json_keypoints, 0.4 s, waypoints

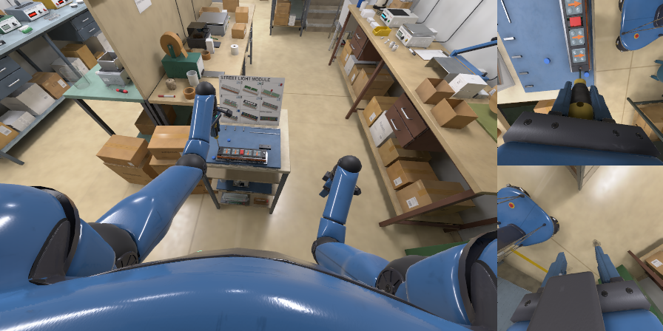R 467 -337 98, 0 0 -100, 83 -56 0, 56. L 679 232 223, 0 0 -100, -96 28 0, 33. Base. Camera 100 7 845, 53 5 -84, 9 -100 0
{"right": {"points": [466.7, -336.6, 218.3, 434.9, -315.4, 98.3, 498.1, -358.2, 98.3]}, "left": {"points": [679.3, 232.5, 343.1, 653.4, 239.9, 223.3, 704.0, 225.0, 223.0]}, "base": [0.0, 0.0, 0.000]}

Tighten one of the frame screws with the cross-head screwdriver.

{"right": {"points": [466.3, -336.9, 218.3, 434.7, -315.6, 98.3, 497.9, -358.4, 98.3]}, "left": {"points": [676.5, 231.7, 343.6, 668.7, 225.7, 223.6, 685.2, 238.3, 223.7]}, "base": [-0.1, 0.0, 0.000]}
